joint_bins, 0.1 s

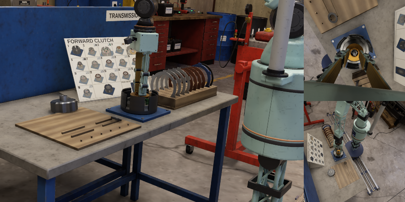R joints -27 41 132 2 7 -34, 529 252 97, -1 0 -100, 85 -53 -1, 42. Torso joints 241. Camera -522 1673 535, 55 -79 -27, -81 -59 8

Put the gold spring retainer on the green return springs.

128 129 128 129 127 127 48 128
